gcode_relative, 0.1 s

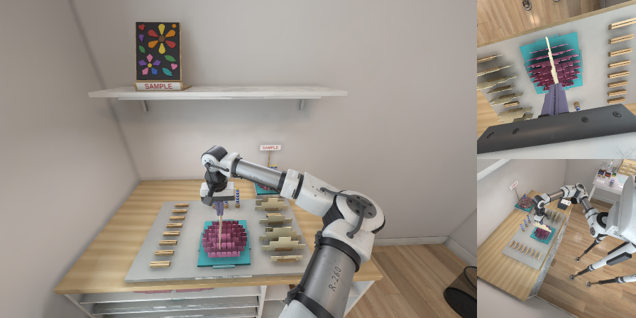R 680 49 198, 0 -1 -100, 0 100 -1, 0. Base. Camera 261 -3 654, 87 -3 -49, -4 -100 0

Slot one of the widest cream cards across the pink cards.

G91 G1 X0.1 Y-0.4 Z-7.9 A0.0 B0.0 C0.0 S0.3
